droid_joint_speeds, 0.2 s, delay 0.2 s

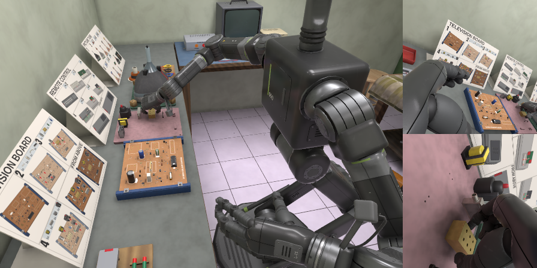R joints 66 65 -87 102 20 -69 48, 501 -444 23, 0 -58 -81, 100 0 0, 24, tips 15 19 125, 15 73 126, 6 43 74, -10 40 66, -22 39 60. L joints -22 37 61 122 122 -78 29, 276 351 281, 9 -96 -27, -99 -8 -7, 96, tips 15 12 123, 21 -106 124, 4 -106 125, -13 -107 122, -28 -104 102. Torso joints 264. Base. Camera 414 658 685, -11 -79 -60, -99 15 -1

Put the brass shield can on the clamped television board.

[0.00, 0.00, 0.00, 0.00, 0.00, 0.00, 0.00, 0.86, 0.000, 0.007, 0.002, 0.000, -0.008, 0.002, 0.000, 0.000, 0.000, 0.000, 0.000, 0.000, 0.000, 0.000, 0.000, 0.00, 0.00, 0.00, 0.00, 0.00, 0.00, 0.00, 0.00, 0.000, 0.000, 0.000, 0.000, 0.000, 0.000, 0.000, 0.000, 0.000, 0.000, 0.000, 0.000, 0.000, 0.000, 0.000, 0.000, 0.000, 0.000, 0.00]
